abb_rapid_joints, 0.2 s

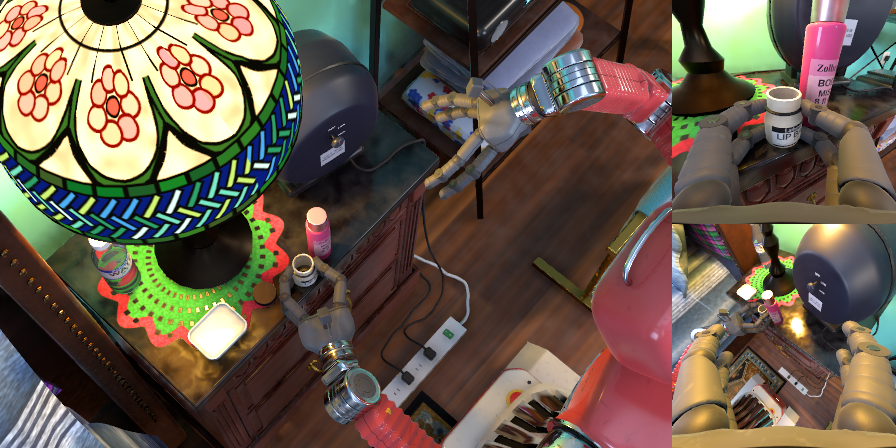R joints 62 36 -27 131 67 -90 120, 517 -91 264, 50 58 -64, 66 -74 -16, 126, tips 18 -74 147, 18 74 147, -18 74 147, -18 -74 147. L joints 6 -1 2 112 -126 37 -142, 597 139 26, 88 -46 -10, -47 -89 0, 30, tips 19 22 146, 18 -24 146, -18 -27 146, -18 25 146. Torso joints 277. Camera 141 517 1589, 28 -28 -92, -74 -68 -2
T_ROB_R: MoveAbsJ [61.8,35.6,-26.8,130.7,66.9,-90.4,119.7], vmax, fine, tool0;
T_ROB_R: g_MoveTo 126.1;
T_ROB_R: Set_thumb [18.4,-73.8,146.7];
T_ROB_R: Set_index [18.4,73.6,146.7];
T_ROB_R: Set_middle [-18.4,73.6,146.7];
T_ROB_R: Set_ring [-18.4,-73.6,146.7];
T_ROB_L: MoveAbsJ [5.6,-0.8,1.7,111.7,-125.9,37.1,-141.6], vmax, fine, tool0;
T_ROB_L: g_MoveTo 29.5;
T_ROB_L: Set_thumb [18.8,21.8,145.8];
T_ROB_L: Set_index [18.4,-23.7,145.8];
T_ROB_L: Set_middle [-18.4,-26.8,146.1];
T_ROB_L: Set_ring [-18.4,24.9,146.2];
Set_torso [276.5];

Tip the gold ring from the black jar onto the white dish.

T_ROB_R: MoveAbsJ [61.8,35.7,-26.8,130.7,66.9,-90.4,119.7], vmax, fine, tool0;
T_ROB_L: MoveAbsJ [5.8,-1.3,2.2,113.9,-128.0,39.0,-139.1], vmax, fine, tool0;
T_ROB_L: g_MoveTo 14.6;
T_ROB_L: Set_thumb [18.6,-6.4,132.0];
T_ROB_L: Set_index [18.4,16.7,124.5];
T_ROB_L: Set_middle [-18.4,15.7,124.8];
T_ROB_L: Set_ring [-18.4,-16.6,124.7];
